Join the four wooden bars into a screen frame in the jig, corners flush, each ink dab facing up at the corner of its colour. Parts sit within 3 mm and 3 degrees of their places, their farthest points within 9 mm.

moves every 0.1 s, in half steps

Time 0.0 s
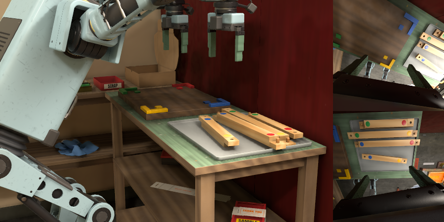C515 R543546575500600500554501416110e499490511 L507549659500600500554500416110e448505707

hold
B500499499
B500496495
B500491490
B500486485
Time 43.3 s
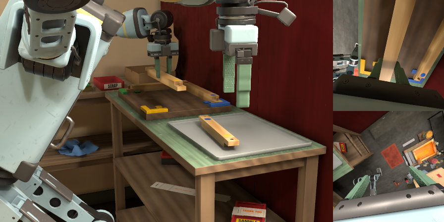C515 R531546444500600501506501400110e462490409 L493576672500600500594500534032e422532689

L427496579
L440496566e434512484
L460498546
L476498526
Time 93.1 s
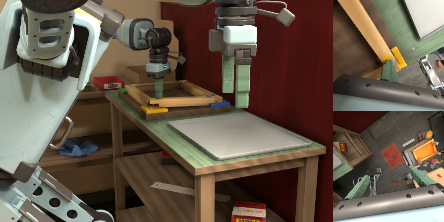C515 R530546444500600501506501400110e462490409 L491590642498600500457499410000e432528690

L500524504
L500510502
L500494502500498498500
L498478500502494496500
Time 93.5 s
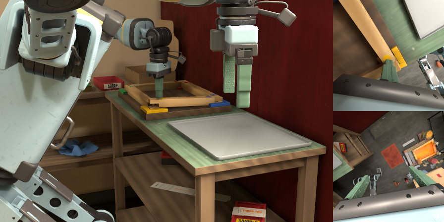C515 R531546444500600501506501400110e462490409 L491589643498600500459499409000e432528690

L496478500502480498500
L496490500500466500500
L496498502500454500500
L494500505500446498540
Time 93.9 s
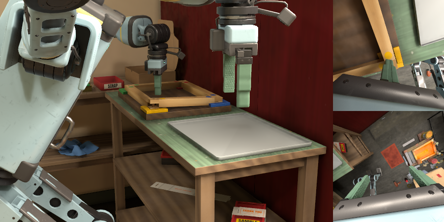C515 R531546444500600501506501400110e462490409 L490587643499600500486500401000e430527690

L494502505500444498540
L494500503500442500540
L496500502500440500534
L494502505500442500500
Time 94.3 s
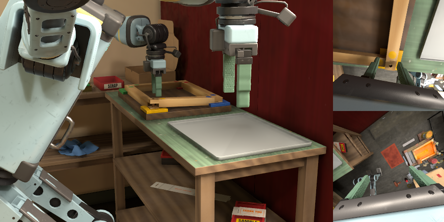C515 R531546444500600501506501400110e462490409 L489587644499600500525500403049e428527690

L494502505498442500500
L494500503500442500500
L494500503500440500500e492504501
L494500503500442500500
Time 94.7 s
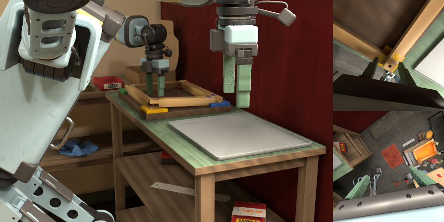C515 R531546444500600501506501400110e462490409 L488587644500600500569500428055e426527690

L494500505500442500500
L494502505500442500500
L494502503500442500500
L494500503500442500500
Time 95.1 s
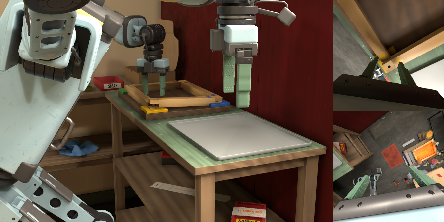C515 R531546444500600501506501400110e462491409 L486587645500600500593500464055e424526689

L494500505500440500500
Re500500498 L494502505500440500500e488504499
L494502503500442500500
L494500503500442500500
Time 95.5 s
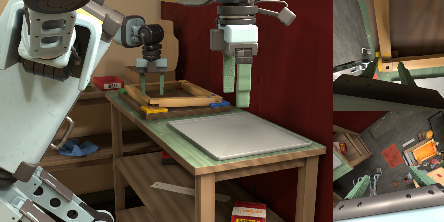C515 R531546444500600501506501400110e462490409 L485587646500600500600500509055e422527689

L492502505500442500500
L494500505500444500500
L496500502500450500500
L496500502500460500500
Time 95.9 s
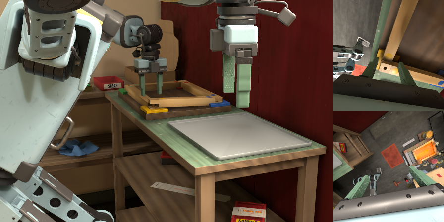C515 R531546444500600501506501400110e462491409 L484587647500600500588500547055e420526689

L496500502500472500500
L498502500500484500500
L500512500500492500500
L500522500
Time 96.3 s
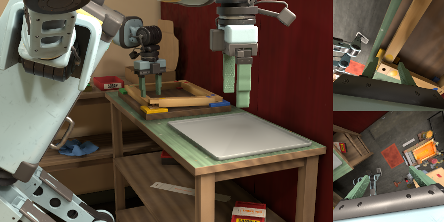C515 R531546444500600501506501400110e462491409 L484589647500600500582500557055e420526689

L500530500
L500532500
L500526500
L500520500
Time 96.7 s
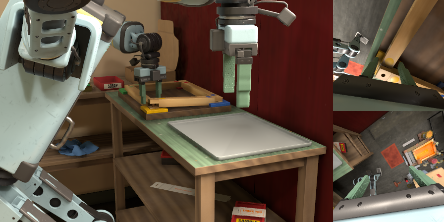C515 R531546444500600501506501400110e462491409 L483595647500600500582500557055e421526689

L500512500
hold
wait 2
L500500498500500500497
L502500496
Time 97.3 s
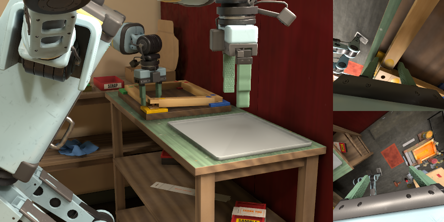C515 R531546444500600501506501400110e462491409 L483596647500600500582500557052e421526689

L502500498500500500497
hold
hold
L500500500500500500497
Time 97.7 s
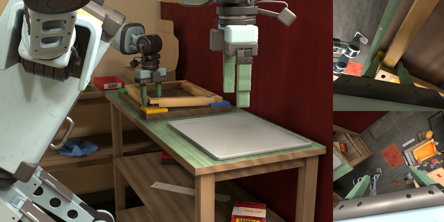C515 R531546444500600501506501400110e462491409 L484596646500600500582500557049e422526689

hold
L500500500500500500497
hold
L500500500500500500497
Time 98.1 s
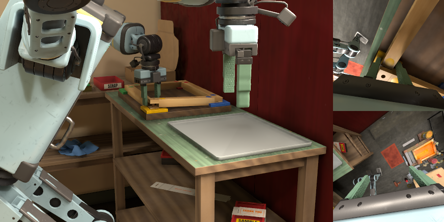C515 R531546444500600501506501400110e462491409 L484596646500600500582500557043e422526689

hold
L500500500500500500497
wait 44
L500500500500498500500
L500500500500496500500
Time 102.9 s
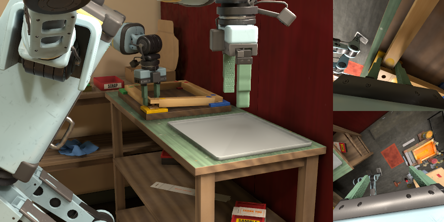C515 R531546444500600501506501400110e462491409 L484596646500600500582500557038e422526689

L500500500500494500497
L500500500500492500500
hold
hold
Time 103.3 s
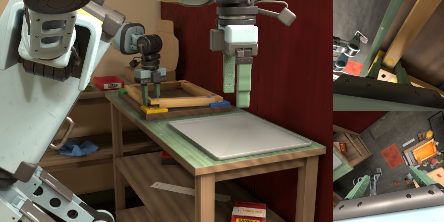C515 R531546444500600501506501400110e462491409 L484596646500600500581500559039e422526689

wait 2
L500500502500502500500
L500498502500506500512
L500486502500506500500
L500472500e494504501
